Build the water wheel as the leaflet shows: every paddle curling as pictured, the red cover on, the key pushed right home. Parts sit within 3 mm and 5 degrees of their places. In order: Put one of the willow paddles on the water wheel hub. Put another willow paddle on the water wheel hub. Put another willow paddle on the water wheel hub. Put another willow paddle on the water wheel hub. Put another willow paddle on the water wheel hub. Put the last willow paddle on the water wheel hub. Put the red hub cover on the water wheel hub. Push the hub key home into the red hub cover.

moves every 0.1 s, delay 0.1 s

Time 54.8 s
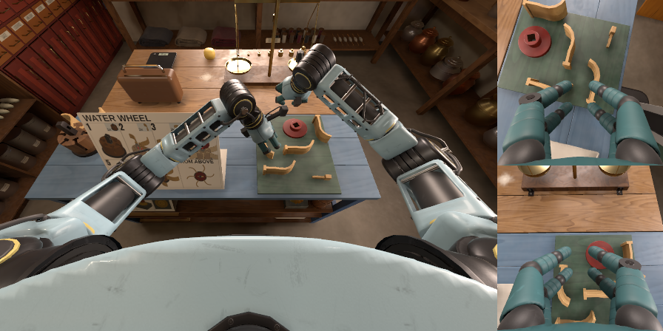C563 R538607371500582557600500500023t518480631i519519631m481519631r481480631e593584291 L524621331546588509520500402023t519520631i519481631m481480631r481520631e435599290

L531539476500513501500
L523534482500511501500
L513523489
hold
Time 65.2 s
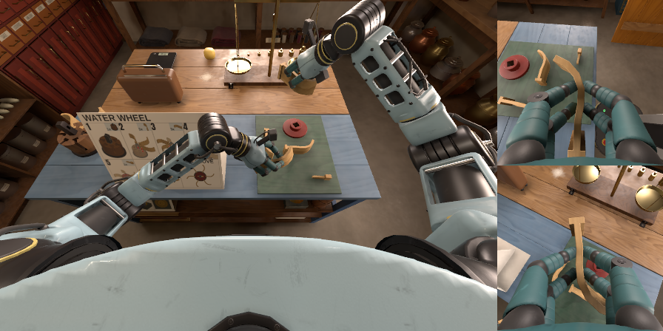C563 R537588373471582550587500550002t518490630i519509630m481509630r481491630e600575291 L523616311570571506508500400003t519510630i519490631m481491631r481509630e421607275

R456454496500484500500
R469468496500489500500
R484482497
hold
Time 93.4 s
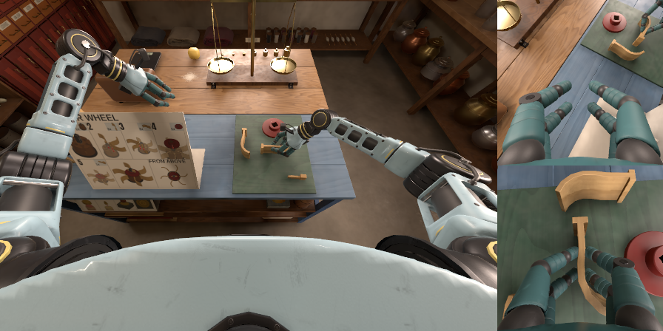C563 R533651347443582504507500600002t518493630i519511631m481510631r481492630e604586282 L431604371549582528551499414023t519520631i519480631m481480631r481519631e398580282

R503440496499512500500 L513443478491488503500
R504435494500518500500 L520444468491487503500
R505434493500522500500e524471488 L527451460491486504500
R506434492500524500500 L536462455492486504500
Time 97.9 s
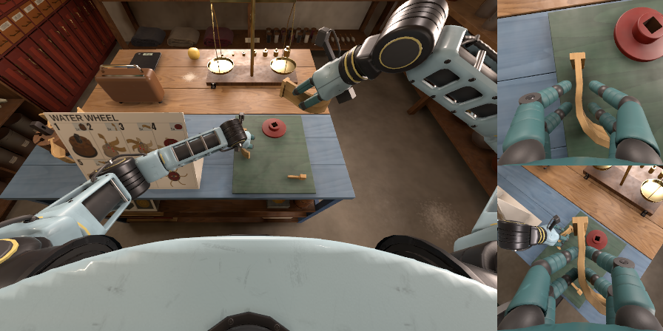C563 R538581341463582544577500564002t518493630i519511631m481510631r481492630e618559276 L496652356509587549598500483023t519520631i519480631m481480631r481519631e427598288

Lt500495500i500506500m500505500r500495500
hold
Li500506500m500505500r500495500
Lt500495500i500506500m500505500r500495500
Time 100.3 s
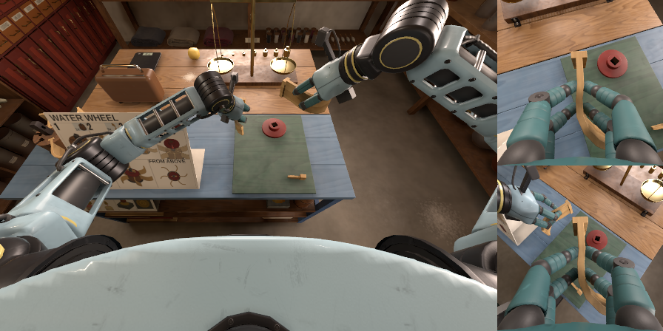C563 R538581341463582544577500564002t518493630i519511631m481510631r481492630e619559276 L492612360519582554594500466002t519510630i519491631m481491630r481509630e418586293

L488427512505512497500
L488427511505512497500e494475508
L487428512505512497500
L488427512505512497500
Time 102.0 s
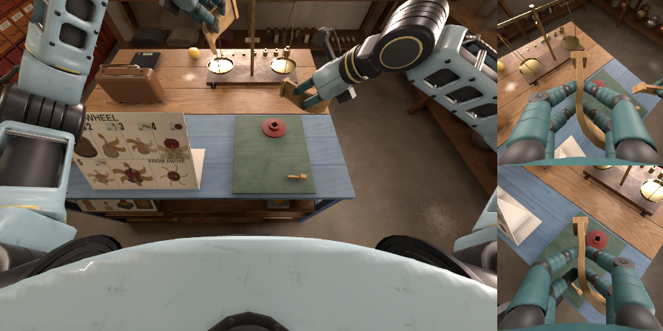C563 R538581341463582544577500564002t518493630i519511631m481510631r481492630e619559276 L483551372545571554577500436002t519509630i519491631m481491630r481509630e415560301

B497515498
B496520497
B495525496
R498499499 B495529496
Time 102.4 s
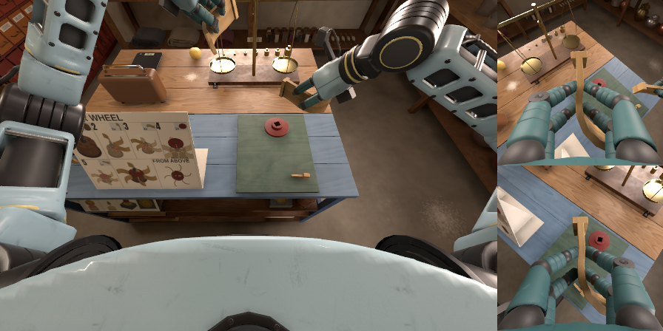C563 R538581341463582544577500564002t518493630i519511631m481510631r481492630e618559276 L483551371545571554577500436002t519509630i519491631m481491630r481509630e414560301

B494534495
B493538494
B491543493
Ri500465475r500528483 B491547493
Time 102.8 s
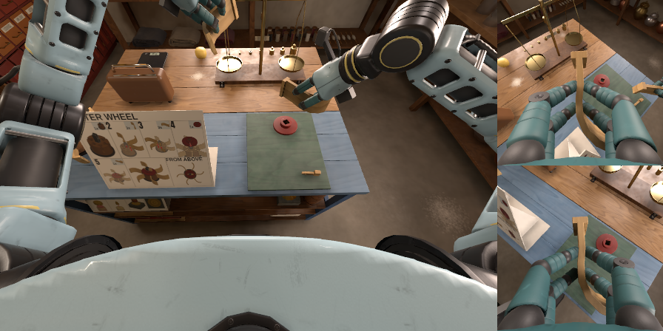C563 R538581341463582544577500564002t518493630i519511631m481510631r481492630e618559276 L483551371545571554577500436002t519509630i519491631m481491630r481509630e414560300

B490552492
B490555492
B489558491
B488561491
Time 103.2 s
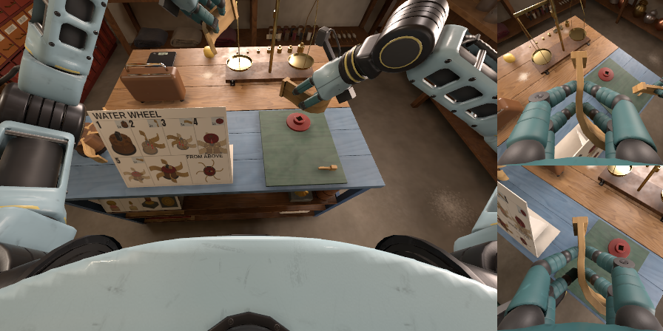C563 R538581341463582544577500564002t518493630i519511631m481510631r481491630e618559276 L483551372545571554577500436002t519509630i519491631m481491630r481509630e414560301

Lt500480489i500534476m500532478 B488565490
B488568489
B487570489
B486572489
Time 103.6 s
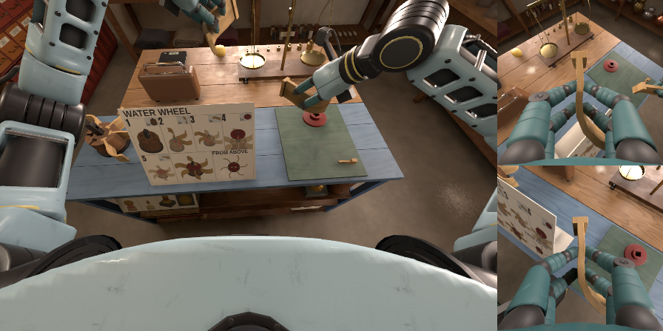C562 R538581341463582544577500564002t518493630i519511631m481510631r481491630e618559276 L483551372545571554577500436002t519510630i519491631m481491630r481509630e414560301

B486573489
B486575488
B486576488
B486577488
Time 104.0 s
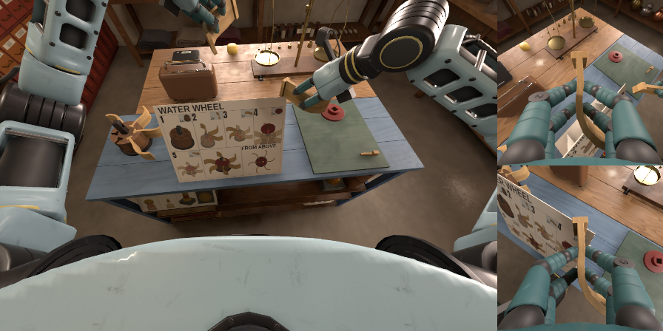C563 R538581341463582544577500564002t518493630i519511631m481510631r481491630e618559276 L483551372545571554577500436002t519510630i519491631m481491630r481509630e415560301

B486577488
B486578488
B486577488
B486576489
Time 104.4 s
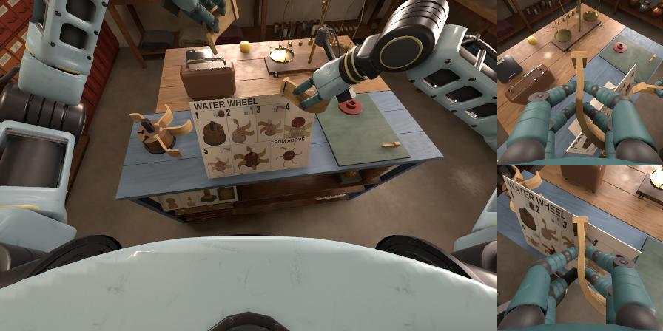C563 R538581341463582544577500564002t518493630i519511631m481510631r481491630e619559276 L483551372545571554577500436002t519510630i519491631m481491630r481509630e415560301

B486575489
B486575489
B486573488
B487571489
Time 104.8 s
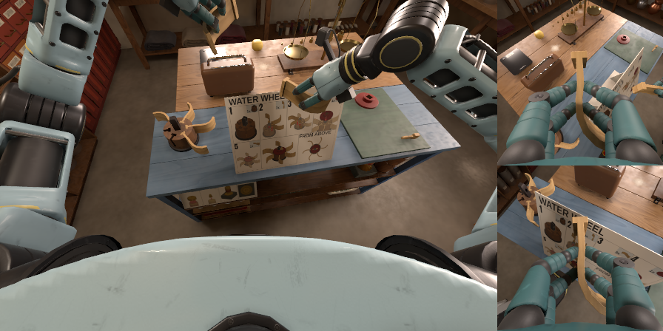C563 R538581341463582544577500564002t518493630i519511631m481510631r481491630e619559276 L483551372545571554577500436002t519510630i519491631m481491630r481509630e415560301

B487568489
B488566490
B488563490
B489560491
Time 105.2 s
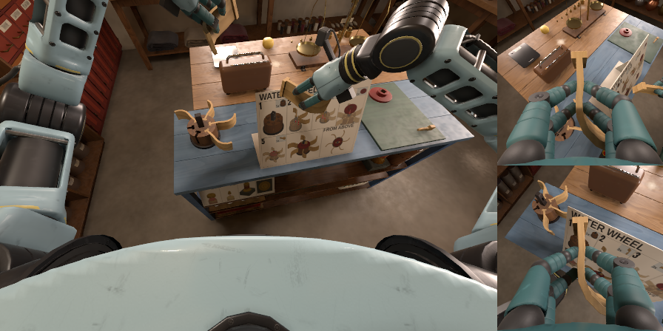C563 R538581341463582544577500564002t518493630i519511631m481510631r481491630e619559276 L483551372545571554577500436002t519510630i519491631m481491630r481509630e415560301

B489556491
B490553492
B491549493
B492545493
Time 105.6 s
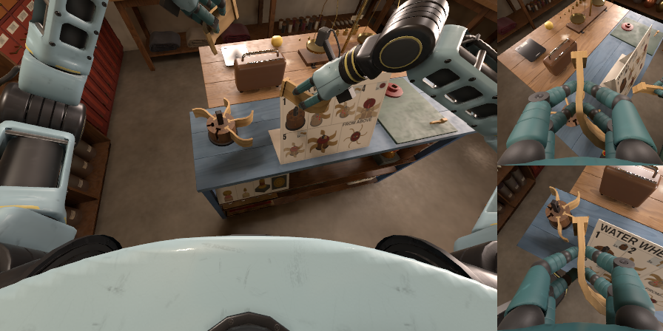C563 R538581341463582544577500564002t518493630i519511631m481510631r481491630e619559276 L483551372545571554577500436002t519510630i519491631m481491630r481509630e415560301

B492540494
B493536494
B494531495
B495527496
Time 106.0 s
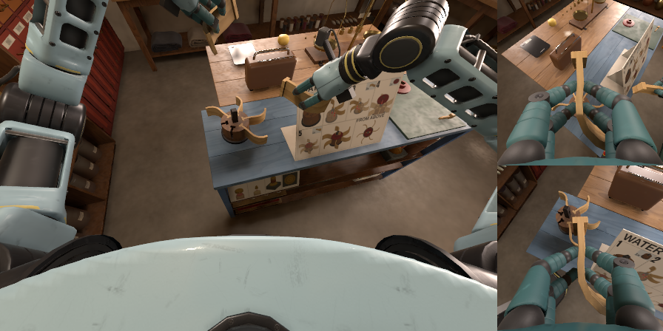C563 R538581341463582544577500564002t518493630i519511631m481510631r481491630e619559276 L483551372545571554577500436002t519510630i519491631m481491630r481509630e415560301

B496522497
B497517497
B497511498
B498506499
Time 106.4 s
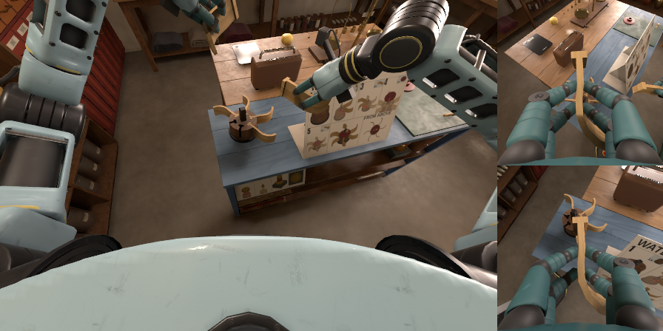C563 R538581341463582544577500564002t518493630i519511631m481510631r481491630e619559276 L483551372545571554577500436002t519510630i519491631m481491630r481509630e416560301

hold
hold
hold
hold
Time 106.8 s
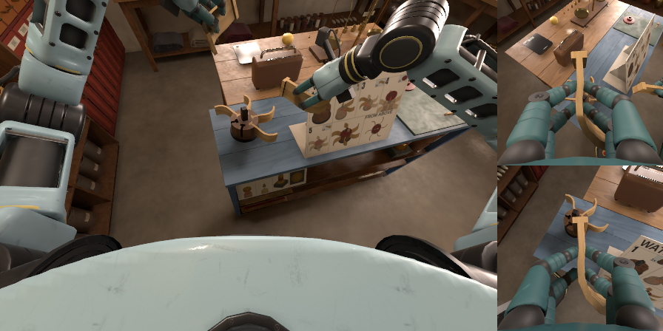C563 R538581341463582544577500564002t518493630i519511631m481510631r481491630e619559276 L483551372545571554577500436002t519510630i519491631m481491630r481509630e415560301

hold
hold
hold
hold
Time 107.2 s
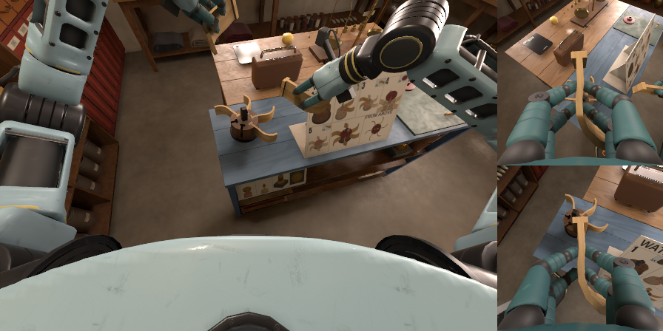C563 R538581341463582544577500564002t518493630i519511631m481510631r481491630e619559276 L483551372545571554577500436002t519510630i519491631m481491630r481509630e415560301

R510509495501501500500
R519520492503502501500
R519538491506504503500
R511551494509506504500
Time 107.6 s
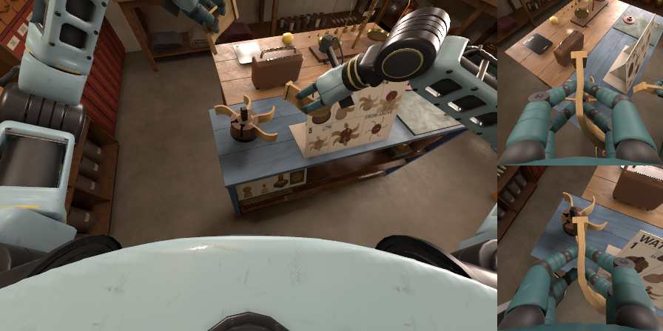C563 R542585340463581546577499563002t518493630i519511631m481510631r481491630e621560272 L483551371545571554577500436002t519510630i519491631m481491630r481509630e415560301

R493556499512508505500
R477552505513510506500r501528484
R466543508514511507500
R462535509513512508500
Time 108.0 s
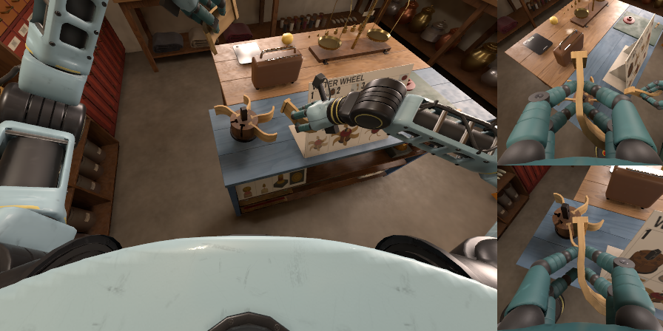C562 R540602341464572559583497555002t519493630i519511631m481510630r481491630e623565266 L483551372545571554577500436002t519510630i519491631m481491630r481509630e415560301

R463528508512512508500
R465523508511512508500
R467520508509512507500e472535519
R469518508508512507500
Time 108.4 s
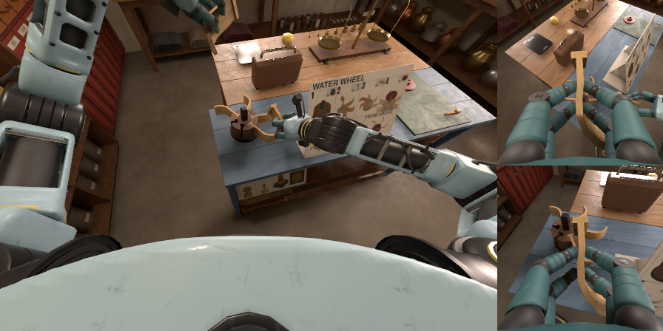C563 R528612345467561572590498544002t519493630i519511630m481510630r481491631e617577272 L483551372545571554577500436002t519510630i519491631m481491630r481509630e415560301

R470516508506512507500e467536513
R471514508505512506500e464540508
R472513507503512506500e461541504
R474512507502512505500e459540502
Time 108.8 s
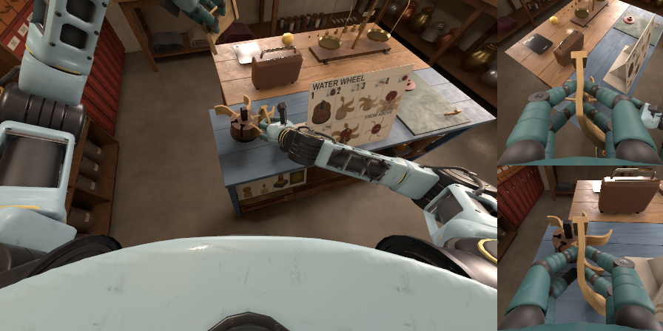C563 R519617348473554579595502532002t519493630i519511630m481510630r481491631e607589276 L483551372545571554577500436002t519510630i519491631m481491630r481509630e415560301

R475512507500512504500e458537500
R476511507498512504500e456534498
R476510507497512503500i501465475m501468479r501528483e454530497
R477509507496512503500e453527497
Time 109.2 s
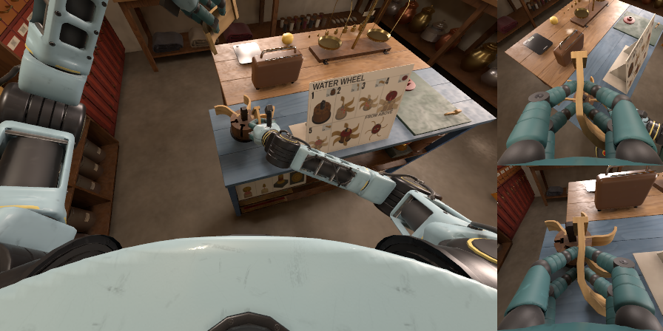C563 R511621351480554582598507519002t519493630i519511630m481510630r481491631e594601276 L483551372545571554577500436002t519510630i519491631m481491630r481509630e415560301

R478509507494512502500e451523497
R479509507493512501500e450519498 Lt500481490r500468478
R479509506491512500500e451512502
R480508506490512499500
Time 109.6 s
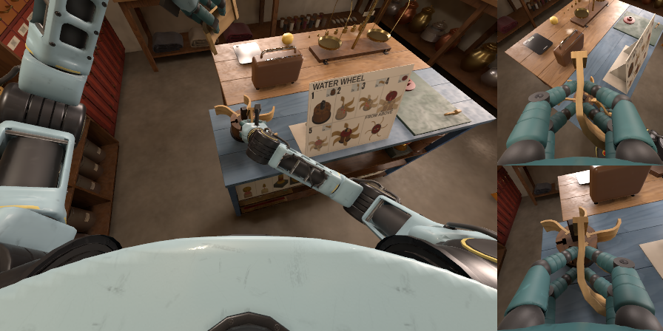C563 R505625353490559580599509506002t519493630i519511630m481510630r481491631e579609276 L483551372545571554577500436002t519510630i519491631m481491630r481509630e415560301

R480508505488512499500
R481508506487512498500
R481508506486512497500
R482508505485512495500
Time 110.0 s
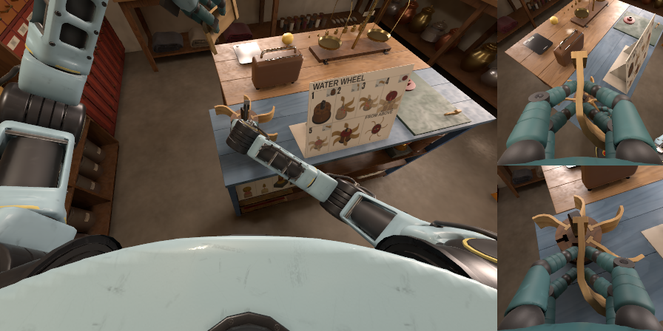C563 R498628356501569572599508491002t519493630i519511630m481510630r481491631e564609278 L483551372545571554577500436002t519510630i519491631m481491630r481509630e415560301

R483508505484512494500
R486509503484511494500
R490507501488508496500
R495503499493504498500
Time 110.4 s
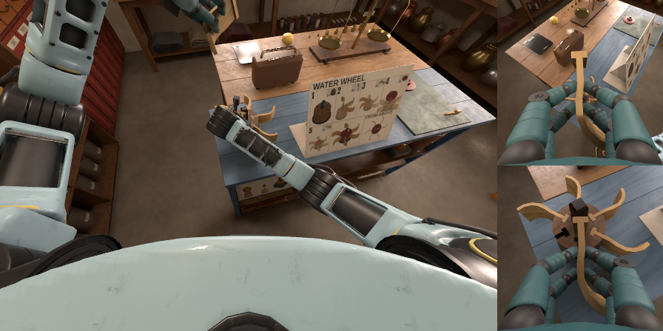C563 R494631357515580558597498477002t519493630i519511630m481510630r481491631e549604283 L483551371545571554577500436002t519510630i519491631m481491630r481509630e415560301

hold
hold
hold
hold
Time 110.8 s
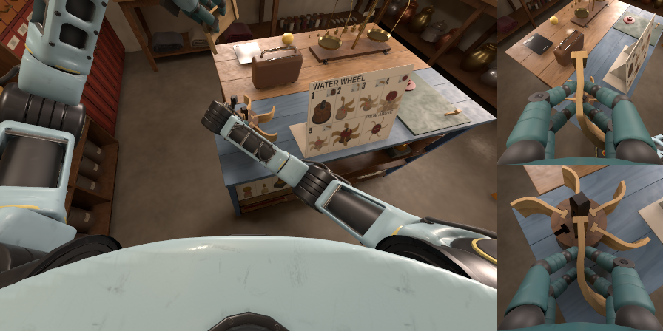C563 R492632357517582554597496475002t519493630i519511630m481510630r481491631e544601284 L483551371545571554577500436002t519510630i519491631m481491630r481509630e415560301

hold
R502500499
R503500499
hold
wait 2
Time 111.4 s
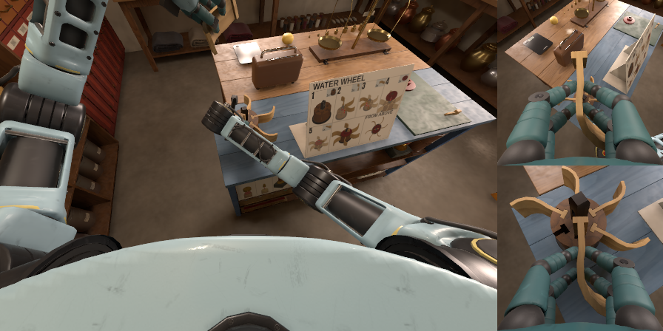C563 R493632357517582554597496475002t519493630i519511630m481510630r481491631e545602284 L483551371545571554577500436002t519510630i519491631m481491630r481509630e415560301

R501499499
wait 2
R502502498501499501500
R502506498501498502500
R502508497
R501508498
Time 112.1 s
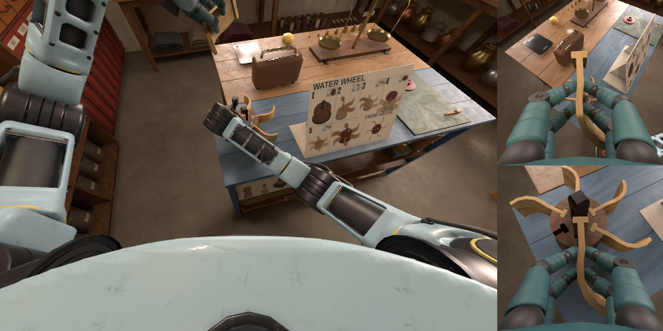C563 R493633357516582555597497476002t519493630i519511630m481510630r481491631e546602283 L483551371545571554577500436002t519510630i519491631m481491630r481509630e415560301

R501507499
R501507499
R501507499t499523486i501465475m501469480r501529483
R501507499
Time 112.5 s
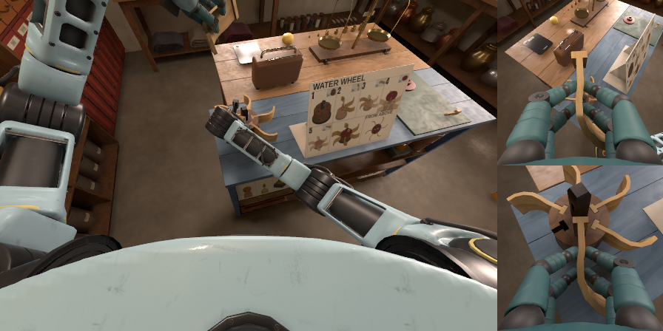C563 R493636357515582555597498477002t519493630i519511630m481510630r481491631e547603283 L483551371545571554577500436002t519510630i519491631m481491630r481509630e415560301

R501505499
hold
hold
hold
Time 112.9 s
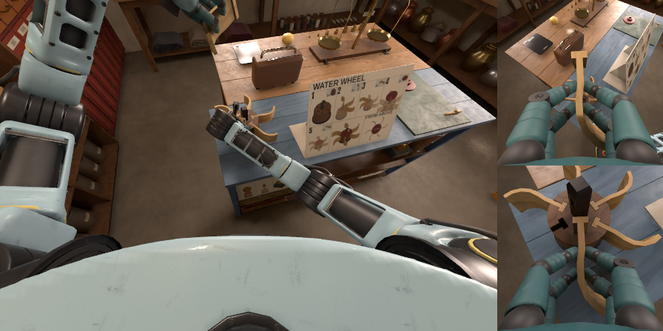C563 R493638357515582555597498477002t518493630i519511630m481510630r481491631e546604282 L483551371545571554577500436002t519510630i519491631m481491630r481509630e415560301

hold
R501507499e502499502
R501514499
R501519499
R501520499
R501518499
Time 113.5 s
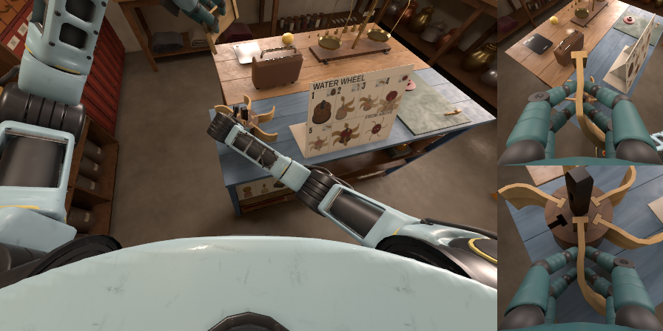C563 R493641357515582555597498477002t518493630i519511630m481510630r481491631e547604282 L483551371545571554577500436002t519510630i519491631m481491630r481509630e415560301

R501515499
R501510499
R501506499t500518490i501472483m501475486r501522488
R501503499t500506497i500490495m500491496r500508496
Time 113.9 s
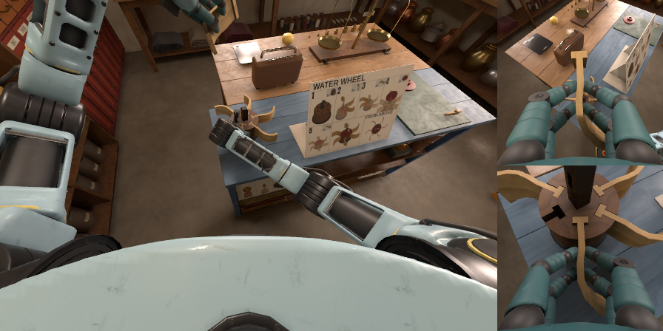C563 R493647357515582555597498477002t518493630i519511630m481510630r481491631e547605281 L483551372545571554577500436002t519510630i519491631m481491630r481509630e415560301

Rt500499500i500501500m500501500r500499500 Li500535475
Rt500497500i500503500m500503500r500497500
Rt500496500i500505500m500505500r500495500
Rt500490500i500509500m500509500r500491500
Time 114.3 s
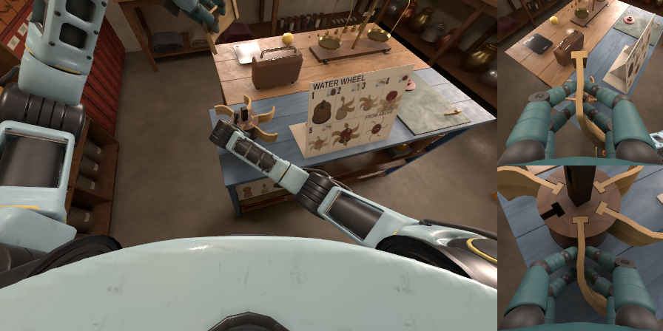C563 R493648357515582555597498477007t518490631i519514631m481512631r481489631e547605281 L483551372545571554577500436002t519510630i519491631m481491630r481509630e415560301

Ri500507500m500506500
Ri500502500r500495500
hold
hold
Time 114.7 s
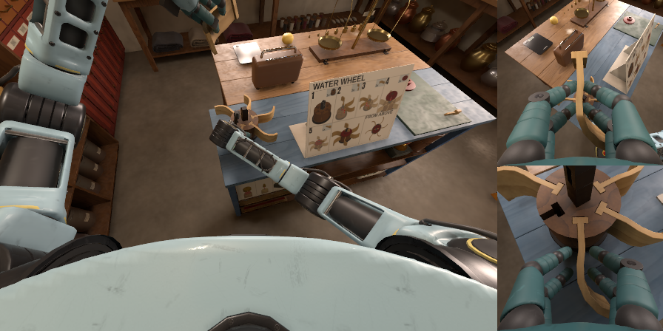C563 R493648357515582555597498477023t518481631i519520631m481519631r481481631e547605281 L483551371545571554577500436002t519510630i519491631m481491630r481509630e415560301

R501484499 L499505499499503501500
R503470499 L496513500498506502500
R514458497501499500500 L493531501497509503500
R528458495500498500500t500493500i500507500m500507500r500493500e527502505 L492547501497511504500
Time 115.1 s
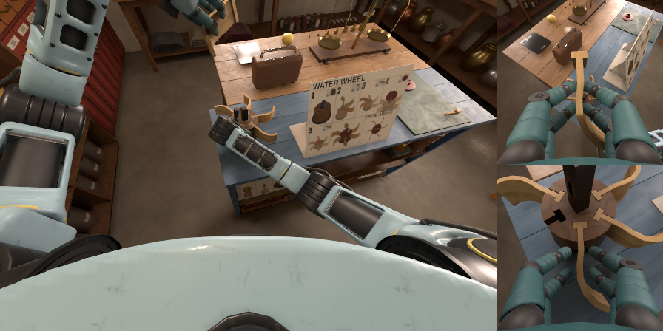C563 R494642357515582555597498477023t518480631i519519631m481519631r481480631e547605281 L482553372547572551574500433002t519510630i519491631m481491630r481509630e415560301

R546465493500497500500t500486500i500515500m500515500r500486500e542507500 L492560501497513505500
R558473491500496500500r500487500e552509495 L493565501497514505500
R566480490500496500500e556509489 L494567501497514505500
R569484489500496500500e558507485 L494567501497514505500
